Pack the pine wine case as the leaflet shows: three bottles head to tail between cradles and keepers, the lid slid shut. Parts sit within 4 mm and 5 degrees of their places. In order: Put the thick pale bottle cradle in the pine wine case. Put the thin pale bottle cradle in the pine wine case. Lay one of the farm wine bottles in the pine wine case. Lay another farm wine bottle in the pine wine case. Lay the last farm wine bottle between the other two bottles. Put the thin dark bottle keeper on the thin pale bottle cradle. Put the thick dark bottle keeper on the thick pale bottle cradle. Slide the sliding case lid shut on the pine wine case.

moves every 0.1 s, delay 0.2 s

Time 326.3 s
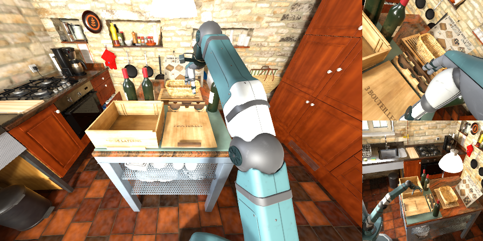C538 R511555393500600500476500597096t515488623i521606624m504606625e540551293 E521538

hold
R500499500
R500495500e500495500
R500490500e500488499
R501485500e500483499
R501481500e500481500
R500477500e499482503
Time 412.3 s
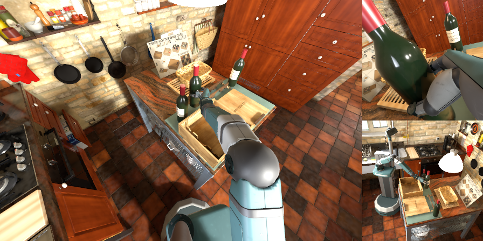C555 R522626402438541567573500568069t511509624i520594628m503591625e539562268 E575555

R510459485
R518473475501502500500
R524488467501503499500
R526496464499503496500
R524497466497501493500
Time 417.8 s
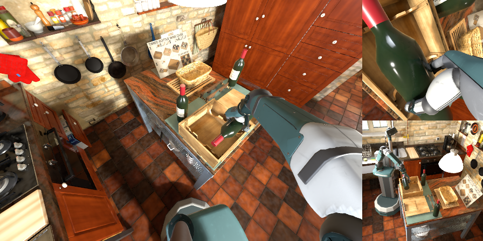C555 R572629338555584500439540568069t515510625i522596627m505592626e549539241 E575555

R499500499500500500500
hold
hold
hold
hold
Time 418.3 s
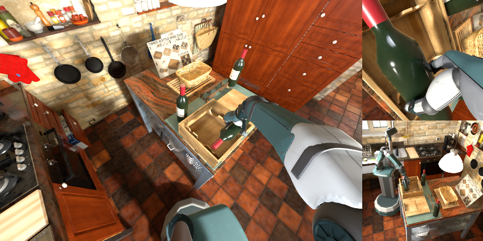C555 R572633338555583500438541567069t515510625i522596627m505592626e549539242 E575555

R498495498
hold
R498495498
hold
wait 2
R499503500
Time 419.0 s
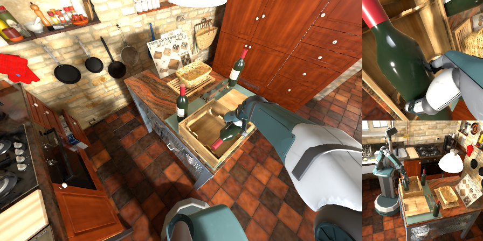C555 R572632338555583500438541567069t515510625i522596627m505592626e549539242 E575555

R499510500
R499516500
R500518499
R499519499501501500500
R499519499
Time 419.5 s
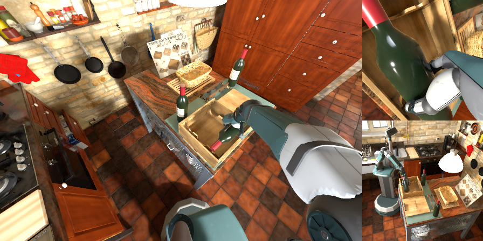C555 R572640338555583500438541567069t515510625i522596627m505592626e550541245 E575555

R499520499500500500500
R499519499
R499518498
R499516497
R499513497
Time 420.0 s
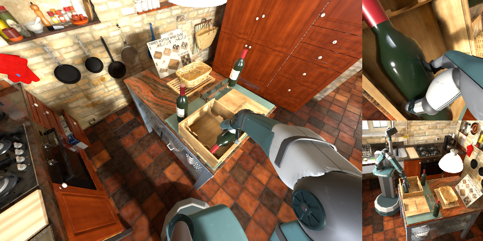C555 R572653338555584499439541568069t515510625i522596627m505592626e551545250 E575555

R500509499
R499507499
R499506499
R499502499
hold
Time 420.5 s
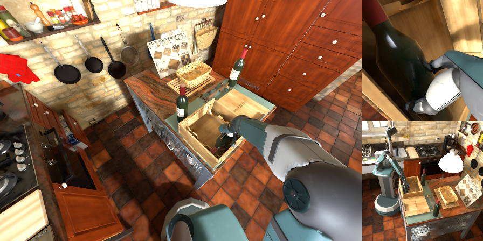C555 R572661338555584499439541568069t515510625i522596627m505592626e552547254 E575555

hold
R500500499t500516498i500493501m500491499
Rt501500500i501500500m500499500
Rt500498500i500502499m500502500
Rt500496500m500504500
Rt500488499i499503499m500508500
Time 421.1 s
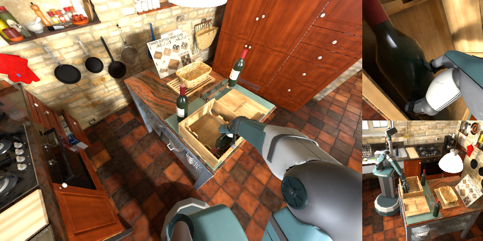C555 R573661338555583500439540568072t516508625i522597627m505594626e552548254 E575555

Rt500485499i499506499m499508500
Rt500490500i500506499m499502500
Rt500490499i500504499m499497499
Rt499490498i500499500
R501500498t499489498i500496501
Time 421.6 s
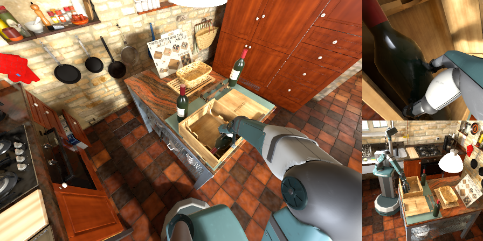C555 R572661338555583500439540568084t516503625i521604625m504600626e552548254 E575555

Rt499487498i500495500m500499500
Rt499486498i500495500
Rt499486497
Rt499485497
Rt499484496
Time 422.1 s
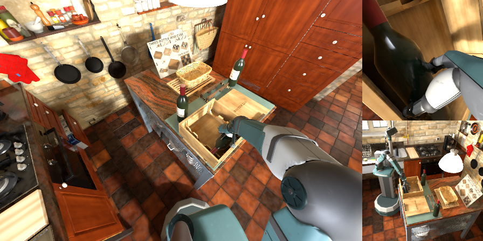C555 R572661338555584500439540568080t515502626i521597625m504597625e552548254 E575555

Rt499483496
Rt500483495
Rt500482495
Rt500482495
Rt500482495
Rt500482495
Rt500481495
Rt500482495
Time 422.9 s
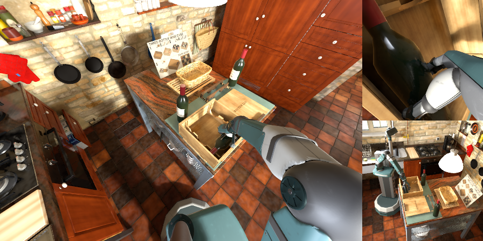C555 R572661338555583500439540568083t515498624i521597625m504597625e552548254 E575555

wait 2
Rt501483495
Rt501484495
Rt502486495
Rt503486496
Rt504485496
hold
Rt502485496
hold
R501497497
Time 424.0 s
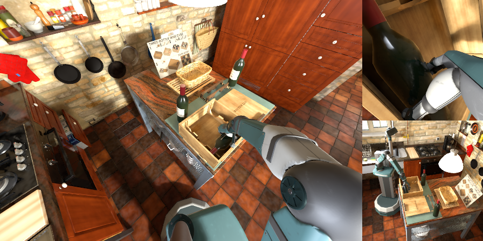C555 R572661339555583500439540568083t516498623i521597625m504597625e552548254 E575555

R500493498t502485497
R498488500
R497483501t501486497
R498477501500499500500
R499469501t499491497
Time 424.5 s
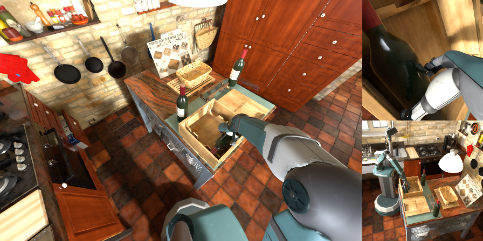C555 R571656339555584500439540568089t517493622i521597625m504597625e551546252 E575555

R499462500
R499459500t498495498
R499460501t499507503
R499464502t499510504
R500471501t500510504
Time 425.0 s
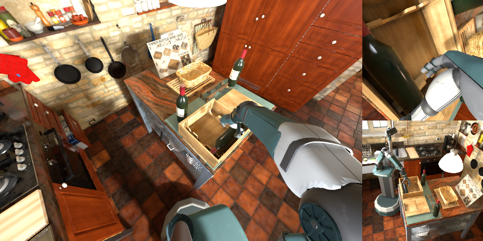C555 R570636340555584501438540567095t515486620i521597625m504597625e549541245 E575555

R501479501t500506502
R501488500
hold
hold
R500500500
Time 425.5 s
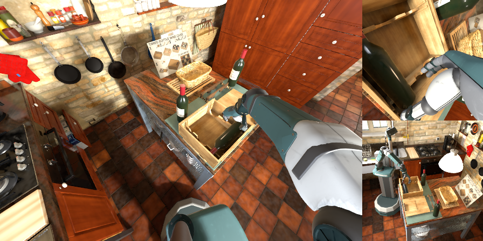C555 R570626341555584501438540567085t515497624i521597625m504597625e549539242 E575555

hold
hold
hold
R500501500
R500502501
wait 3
B501500497
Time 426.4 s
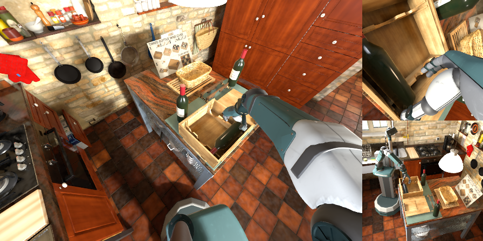C555 R570627341555584500438540567085t515497624i521597625m504597625e549539242 E575555

B502500488
B505500476
R502500499 B507500463
B509500452
B511499443
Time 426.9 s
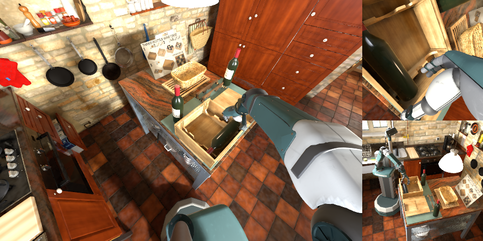C555 R570627341555584500438540567085t515497624i521597625m504597625e549539242 E575555

R501499500 B513499435
B514499430
R501500499 B515499426
B515499425
B515499426
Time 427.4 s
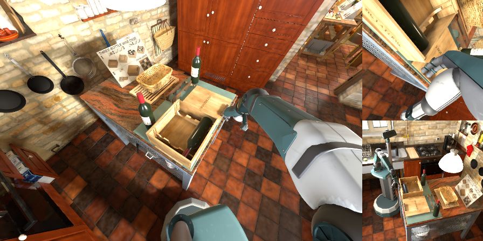C555 R571627341555584500438540567085t515497624i521597625m504597625e549539242 E575555

B514499430
B513499435
B511499443
B510499452
R499500500 B508500463
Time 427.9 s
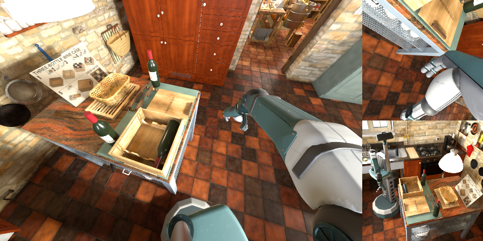C555 R570627341555584500438540567085t515497624i521597625m504597625e549539242 E575555

B505500475
R499499500 B502500487
R498499500 B501500499
B502500510
B505500520
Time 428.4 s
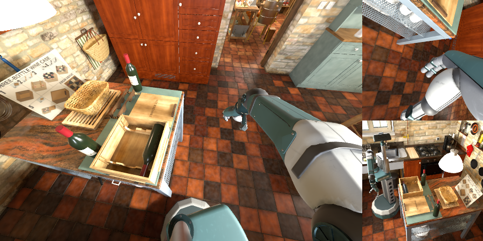C555 R570627341555584501438540567085t515497624i521597625m504597625e549539242 E575555

B508500529
R500500500500499500500 B510500538
R499500500 B511500546
B513501553
B516501560
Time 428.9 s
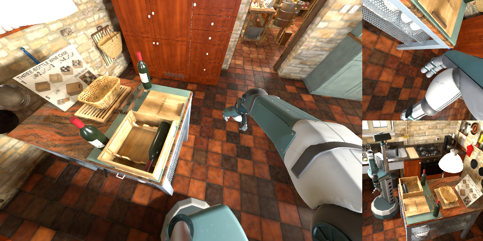C555 R570627341555584501437540567085t515497624i521597625m504597625e549539242 E575555

R500500500 B518501566
B519501571
B519501575
B520501578
B521502580
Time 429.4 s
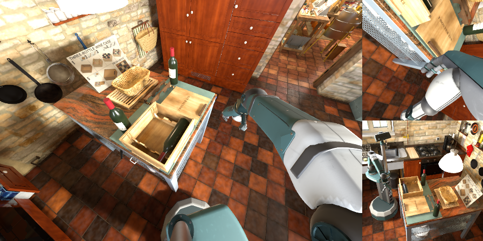C555 R570627341555584501437540567085t515497624i521597625m504597625e549539242 E575555

B521502581
B521502579
B520502577
B520502575
B519501571
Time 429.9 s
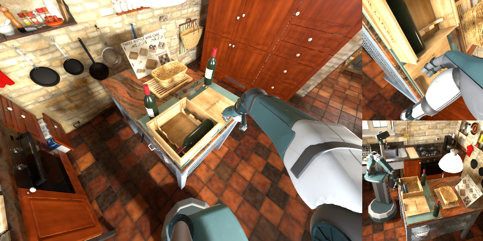C555 R570627341555584501437540567085t515497624i521597625m504597625e549539242 E575555

B517501566
B516501562
B514501555
B512501547
B510501539
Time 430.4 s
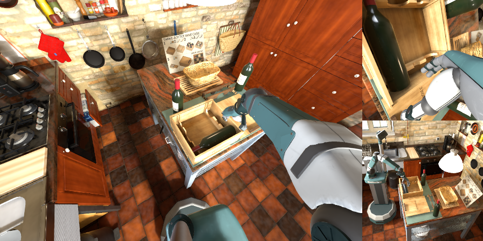C555 R570627341555584501437540567085t515497624i521597625m504597625e549539242 E575555

R500499499 B508501531
B506501521
B503501512
R501500500
hold
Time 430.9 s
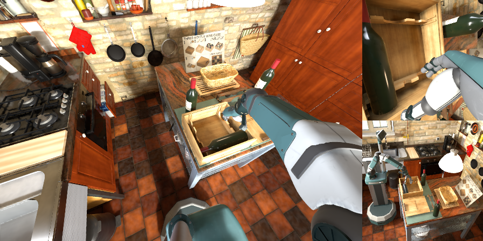C555 R570627341555584501437540567085t515497624i521597625m504597625e548539242 E575555

hold
R499499501501502501500t500495500i500506500m500506500 B500500500
R498499502502505502500
R497499503504509504500t500496500
R496498505506511505500
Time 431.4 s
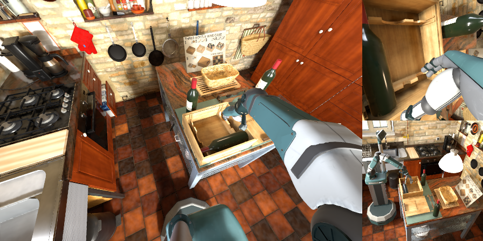C555 R569627342554584500439539570094t515492624i521602625m504601625e549539242 E575555

R495497506506513506500
R494497506507515507500
R494497507508515508500
R494497506507514508500
R494498506507514508500
